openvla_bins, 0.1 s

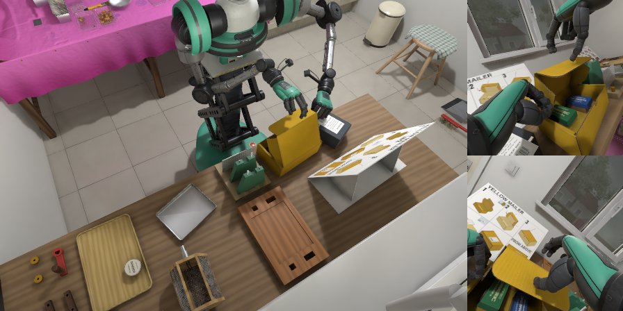R 246 -165 1118, 30 84 46, 50 27 -82, 54, tips 15 12 125, 24 81 125, 6 81 125, -10 40 66, -21 39 60. L 334 -154 1247, -41 85 32, -6 -38 92, 0, tips 15 -41 124, 24 -50 125, 7 -50 125, -10 -41 60, -21 -40 54. Base. Camera 1883, 3 -54 -84

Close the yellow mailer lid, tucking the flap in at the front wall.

127 131 133 128 128 128 142 128 128 128 128 128 128 128 128 128 128 128 128 128 128 128 128 128 128 128 128 128 0 128 128 128 128 128 128 128 128 128 128 128 128 128 128 128 128 128 128
